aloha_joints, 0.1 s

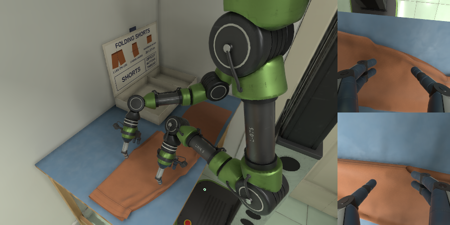R joints -42 24 64 34 -67 113, 470 204 80, 5 -1 -100, 19 -98 2, 75, tips 0 -47 146, 12 45 147, -12 45 147. L joints -21 -29 119 -39 -102 -74, 263 226 71, 1 0 -100, 2 100 0, 75, tips 0 46 146, 12 -45 147, -12 -45 147. Torso joints 718. Base. Camera 17 638 822, 38 -66 -65, -85 -52 2
[-0.360, -0.512, 2.077, -0.673, -1.781, -1.295, 0.59, 0.000, 0.046, 0.146, 0.012, -0.045, 0.147, -0.012, -0.045, 0.147, -0.739, 0.419, 1.121, 0.597, -1.175, 1.964, 0.59, 0.000, -0.047, 0.146, 0.012, 0.045, 0.147, -0.012, 0.045, 0.147, 0.718, 0.000, 0.000, 0.000]

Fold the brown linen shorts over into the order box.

[-0.365, -0.512, 2.066, -0.670, -1.779, -1.282, 0.60, 0.000, 0.047, 0.146, 0.012, -0.045, 0.147, -0.012, -0.046, 0.147, -0.754, 0.431, 1.078, 0.593, -1.102, 2.044, 0.60, 0.000, -0.047, 0.146, 0.012, 0.045, 0.147, -0.012, 0.045, 0.147, 0.718, 0.000, 0.000, 0.000]
